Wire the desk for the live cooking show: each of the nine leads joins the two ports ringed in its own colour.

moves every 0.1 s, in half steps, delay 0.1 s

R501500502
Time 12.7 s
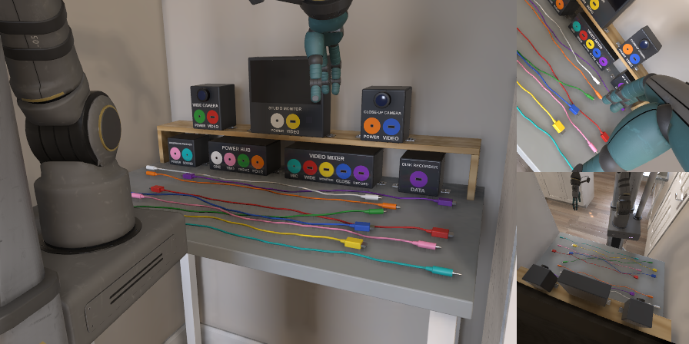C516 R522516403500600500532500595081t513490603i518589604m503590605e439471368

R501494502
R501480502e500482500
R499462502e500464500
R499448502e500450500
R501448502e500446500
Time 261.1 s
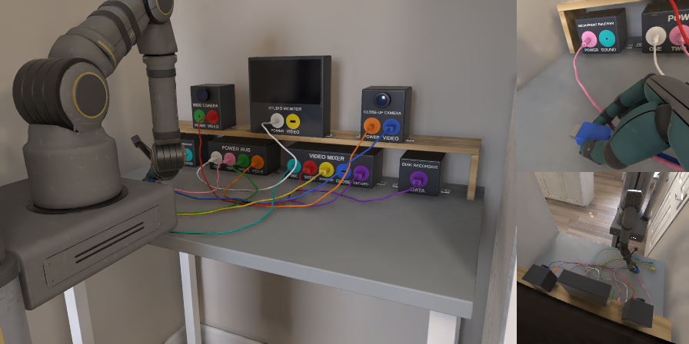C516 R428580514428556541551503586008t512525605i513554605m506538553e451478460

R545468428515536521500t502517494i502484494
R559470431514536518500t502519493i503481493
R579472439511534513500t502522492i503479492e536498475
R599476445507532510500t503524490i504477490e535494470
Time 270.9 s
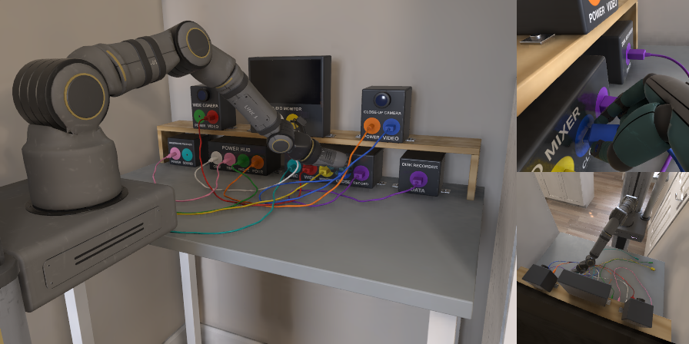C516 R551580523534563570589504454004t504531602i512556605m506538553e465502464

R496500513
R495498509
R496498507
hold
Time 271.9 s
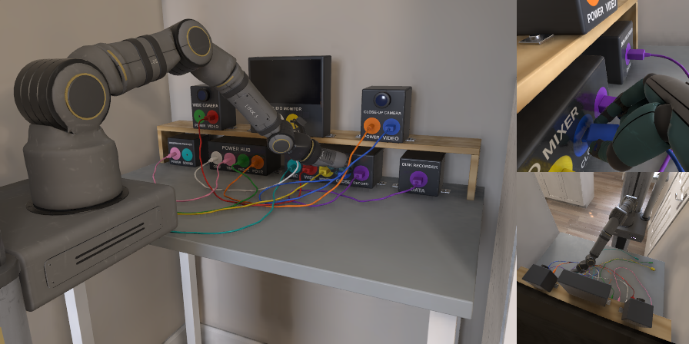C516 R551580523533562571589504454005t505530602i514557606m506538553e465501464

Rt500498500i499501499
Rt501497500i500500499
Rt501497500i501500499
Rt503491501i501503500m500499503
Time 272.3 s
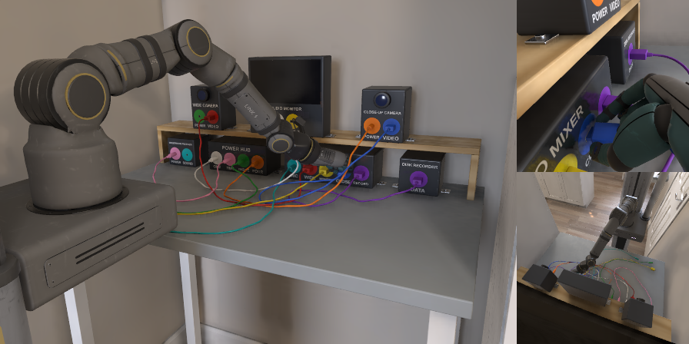C516 R551580524533562571589504455009t505528602i512561605m506538553e464501464

Rt505491502m500499506
Rt506493502m500499506
Rm500500505
R500500494m500500504
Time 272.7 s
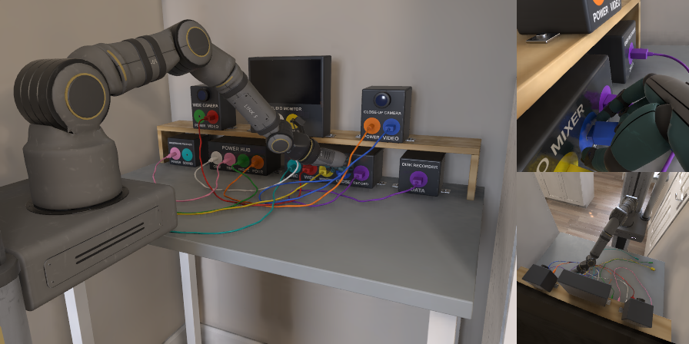C516 R550580524533562571589504455018t509520604i513563605m506536558e464501464

R496502484
R493504475t501499500i500499500
R492504471i500497500
R490504468
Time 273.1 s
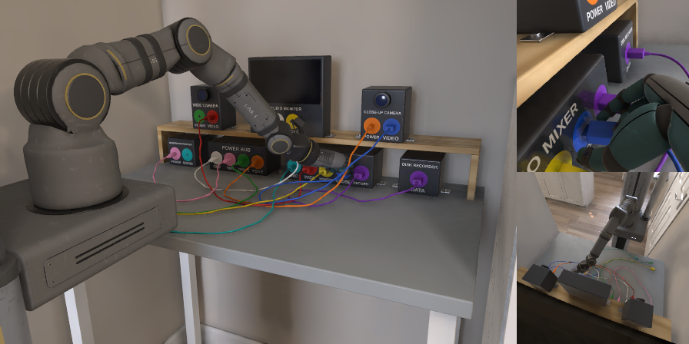C516 R550580521533562571589504455019t512518604i513563605m506536562e465499463

R490506468
R489504472
R494504477
R496502486
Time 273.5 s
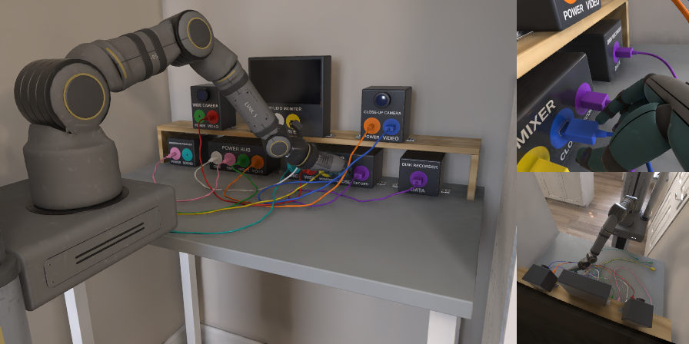C516 R548581517533562571589504455018t512518604i513561605m506536562e466496461

hold
hold
hold
R502502499t501502500i500497500
R505504497t501504500i500495500
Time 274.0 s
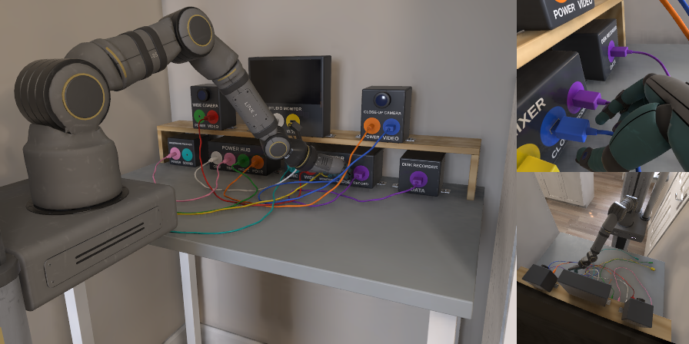C516 R548581515533562571589504455018t512518604i513561605m506536562e466495461

R505504497i500495500
Rt500504500i500494500
R501498502t500504500i500494500
R499494504t500504500i500494500
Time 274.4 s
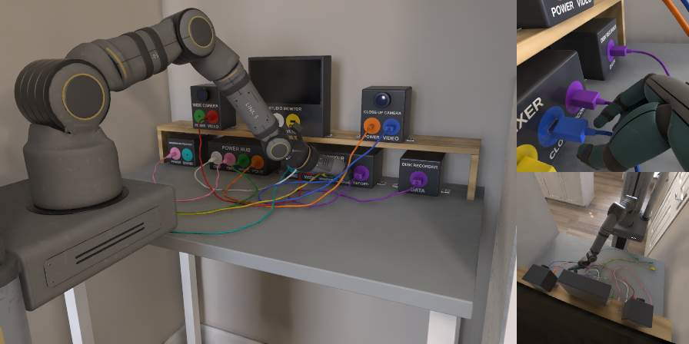C516 R548582515533562571589504455011t513522604i513554606m506536562e467496461

R498494508t500504500i501494500
R499494510t500504500i501494500
R502498515t500504500i500499499
R505498518t500502500i500500499
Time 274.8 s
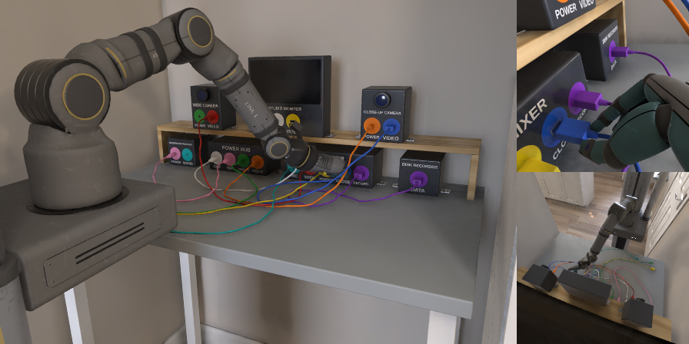C516 R548581516533562571589504455004t513526604i513549606m506536562e466496461

R507500525t500503499i501493498
R507500527t501506498i502487497m500500498
R505500526t501506498m500500497
R502500523
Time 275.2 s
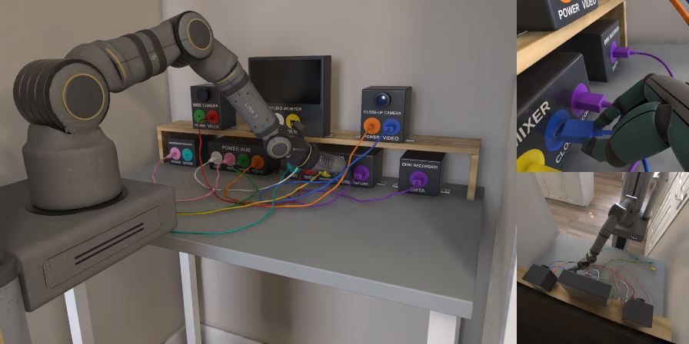C516 R549581517534562570589504454004t512529604i513553607m506537562e466498462

R496498515t502505499i503484496m500500497
R493498509
R493498504502496501500i503484495m500500497
R491500502t502506498
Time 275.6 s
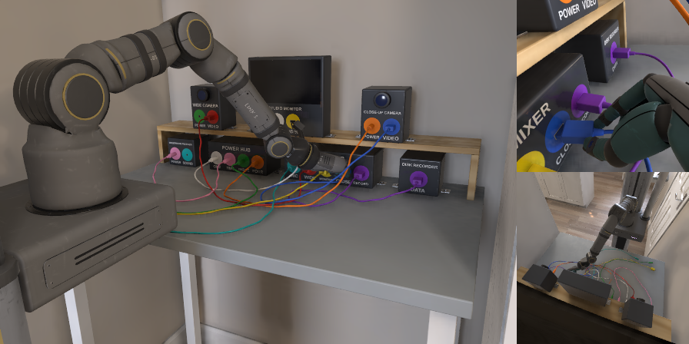C516 R549581517534562570589504454003t512529604i513552607m506537558e466497462

R493500502t501506498m500500497
Rt500507498i502486496
Ri502487496m500500498
Rm500501498
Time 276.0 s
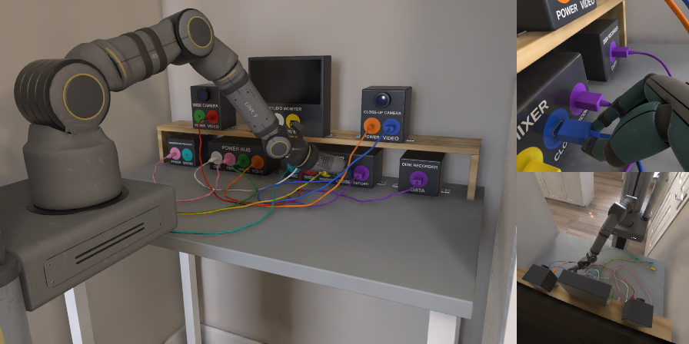C516 R548581516533562571589504454000t512530604i513547606m506537555e466496461

hold
hold
hold
R498496508
R498492508
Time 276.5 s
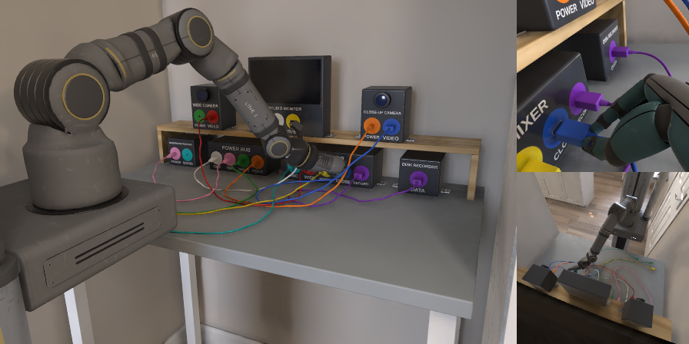C516 R548581516533562571589505455000t512529604i513547606m506538553e466496461

R498492508
hold
Ri502489496
hold
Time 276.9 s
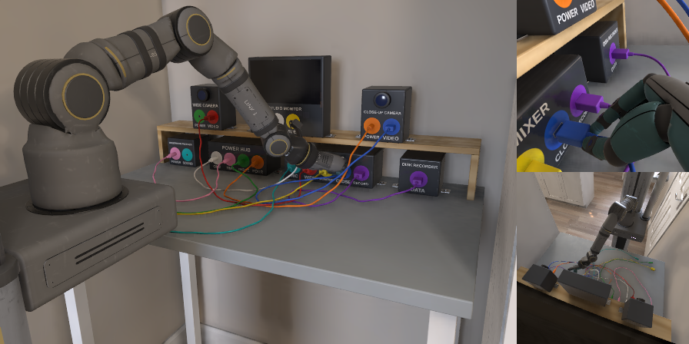C516 R548580516533562571589505455000t513529604i513547606m506538553e466495461

hold
hold
R502500515
R504502522
R507502527
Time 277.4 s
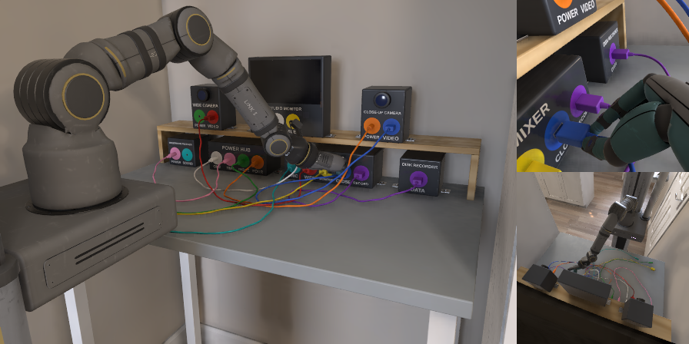C516 R548580516533562571589504454000t512529604i513547606m506538553e466496461

R508500531
R506500531
hold
R499502516
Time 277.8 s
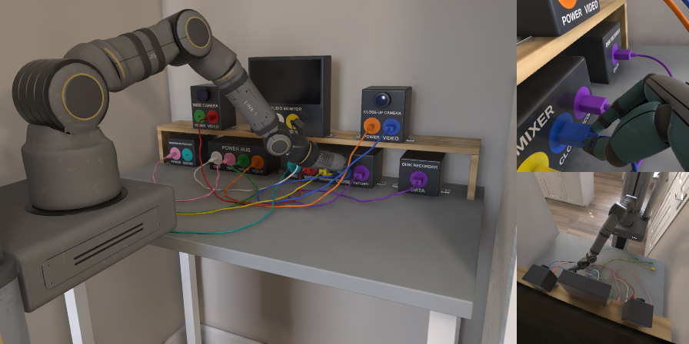C516 R549580517533563571589505454000t511530604i513547606m506538553e465497462

R496500507
R496498501
R494498498
hold
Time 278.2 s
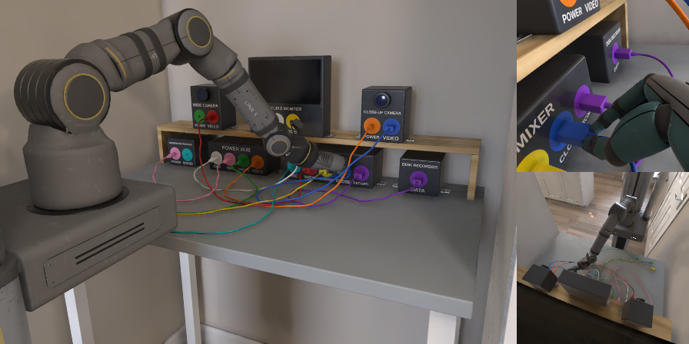C516 R549580517533562571589504455000t512530604i513547606m506538553e466496461

Rt501506498
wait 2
R496496499t501504499i502491497
R495496496t500498500i500499499m500499504
R495494496t500492501i499508500m500498505
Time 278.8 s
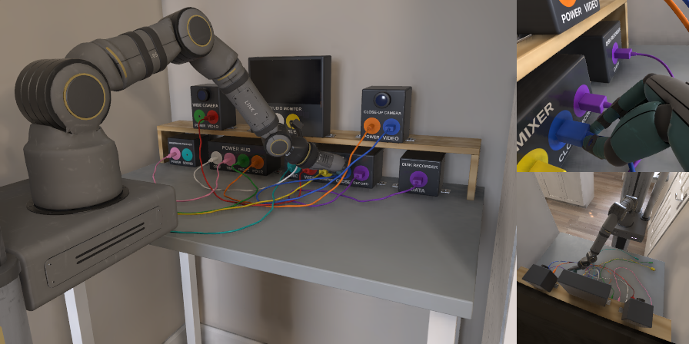C516 R548580517533562571589504455000t513530604i514547606m506538553e466495461

R493490494t500489501i499511500m500499505
R488470478i499511500
R478446459m499500502
R462436437500496500500t500498500m499500502
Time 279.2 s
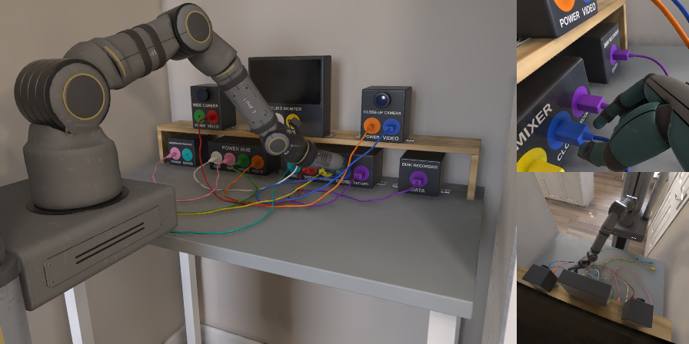C516 R547577515533562571589505455014t513521605i513558606m506536559e465490459

R443440424500490500500
R426454415500482500500m500500502
R414466413500476500500m500500502
R407478426500470500500i500499500
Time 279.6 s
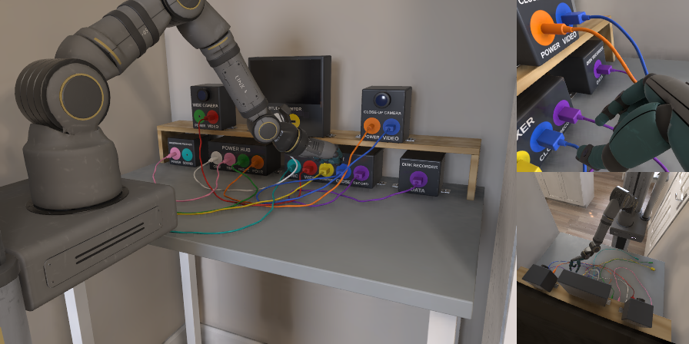C516 R539569504530562573591504459016t513520605i513559606m505536560e463478451

R402486443500464500500
R401492468499458502500
R402498487501454502500
R402500499501452502500
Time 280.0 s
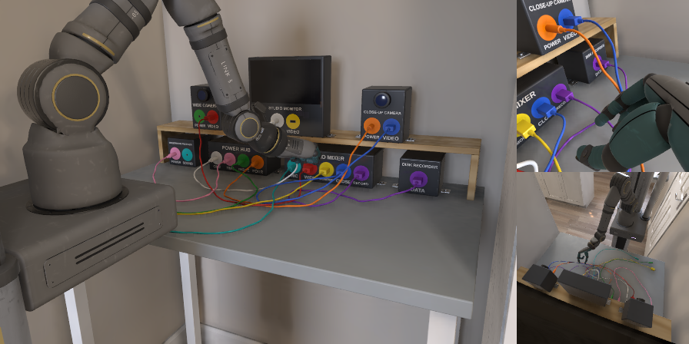C516 R521565493514562577598504480016t513520605i513559606m505536562e462467439

R403502506502450501500
R402504508500448500500
R402504508500448500500
R402504510499448502500
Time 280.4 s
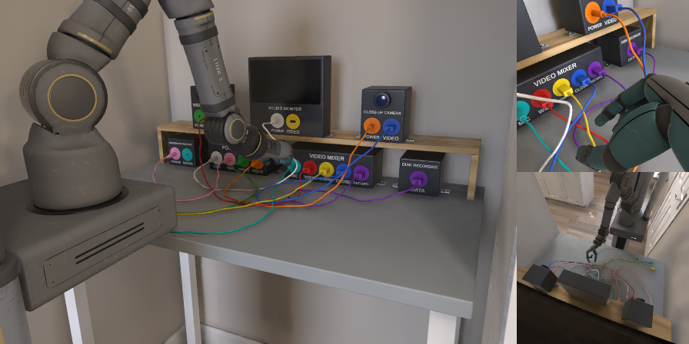C516 R504566494491562578600504508016t513520605i513559606m505536562e461465435

R402502510501450502500e495494496
R399504513500450500500
R394504516500450500500
R386506520500452500500
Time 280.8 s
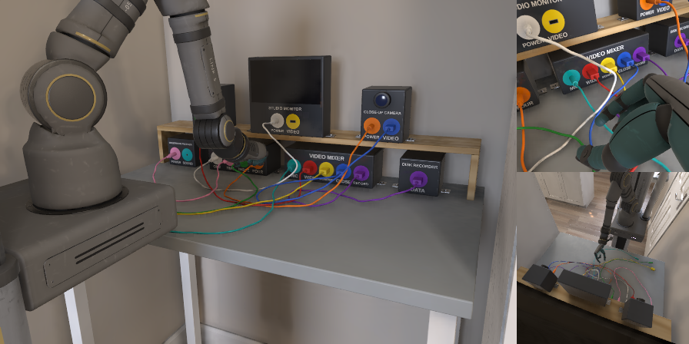C516 R486566495469562572593504536016t513520605i513559606m505536562e460464435

R379506524502452501500
R373508529502452501500
R369510531499452502500
R366510533499452502500
